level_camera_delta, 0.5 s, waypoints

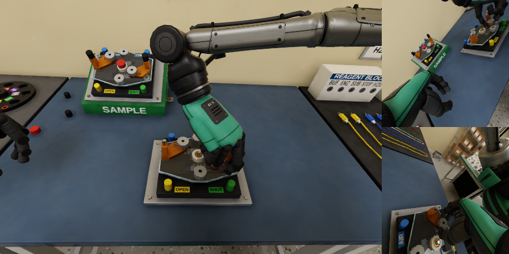R 69 300 229, 1 100 -3, 74 -3 -67, 27, tips 14 26 124, 24 68 125, 6 68 125, -9 41 58, -22 40 53. L -287 269 183, 0 100 0, -41 0 -91, 21, tips 15 -28 125, 24 -65 126, 6 -64 126, -10 -40 66, -22 -39 60. Base. Head -16 32. Camera 378, 4 69 73, 100 -6 0

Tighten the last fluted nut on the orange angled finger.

R500499500500460499502t500500500i500500500m500500500r499500505l501498504 L501500500500501500501t500501500r500500499l500500500 B500500500 E499500
